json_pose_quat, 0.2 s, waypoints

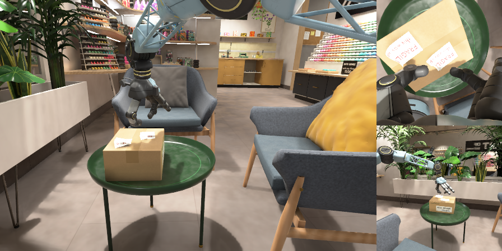R 1004 -92 581, 16 -14 -98, 21 -96 18, 46, tips 0 -36 158, 30 124 157, 0 34 160, -30 124 157. Camera 321 437 815, 63 -73 -28, -75 -66 2
{"arm": {"position": [1.004, -0.092, 0.581], "rotation": [0.081, 0.988, 0.112, 0.072], "gripper": 0.046, "thumb": [0.000, -0.036, 0.158], "index": [0.030, 0.124, 0.157], "middle": [0.000, 0.034, 0.160], "ring": [-0.030, 0.124, 0.157]}}

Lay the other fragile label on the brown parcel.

{"arm": {"position": [1.010, -0.084, 0.583], "rotation": [0.068, 0.994, -0.033, 0.079], "thumb": [0.000, -0.037, 0.159], "index": [0.030, 0.125, 0.157], "middle": [0.000, 0.035, 0.160], "ring": [-0.030, 0.124, 0.158]}}
